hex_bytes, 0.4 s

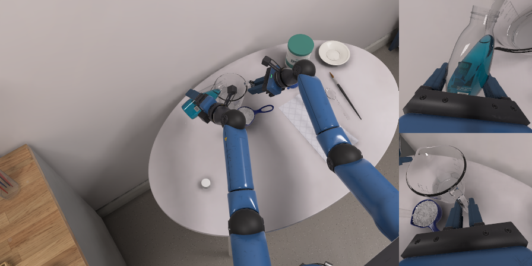R 122 1296 825, -68 71 19, 26 -1 97, 18. L -79 1237 739, -53 54 66, 51 82 -26, 76. Camera 2114, -5 89 45, 100 6 0

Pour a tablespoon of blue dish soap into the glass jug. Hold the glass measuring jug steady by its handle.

800800800800800800DBC8217DF81281E7C087A4B2
